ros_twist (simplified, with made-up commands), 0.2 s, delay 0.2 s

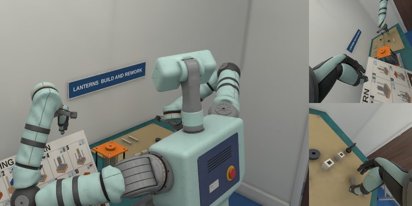R 401 -455 38, 0 0 -100, -6 -100 0, 43, tips 13 11 105, 20 67 106, 5 67 106. L 426 198 324, 10 -14 -99, -58 80 -17, 9, tips 13 -29 105, 18 -50 105, 4 -50 106. Base. Camera -573 1013 957, 57 -73 -39, -78 -63 5

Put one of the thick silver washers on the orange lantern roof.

right_twist: {linear: {x: -0.006, y: 0.010, z: -0.053}, angular: {x: 0.00, y: 0.00, z: 0.00}}
right_gripper: {position: 0.033}
right_thumb: {thumb_x: 0.000, thumb_y: 0.023, thumb_z: 0.000}
right_index: {index_x: 0.000, index_y: -0.028, index_z: 0.000}
right_middle: {middle_x: 0.000, middle_y: -0.030, middle_z: 0.000}
left_twist: {linear: {x: 0.000, y: 0.000, z: 0.000}, angular: {x: 0.00, y: 0.00, z: 0.00}}
left_gripper: {position: 0.008}
left_thumb: {thumb_x: 0.000, thumb_y: 0.000, thumb_z: 0.000}
left_index: {index_x: 0.000, index_y: 0.000, index_z: 0.000}
left_middle: {middle_x: 0.000, middle_y: 0.000, middle_z: 0.000}
cmd_vel: {linear: {x: 0.000, y: 0.000}, angular: {z: 0.00}}
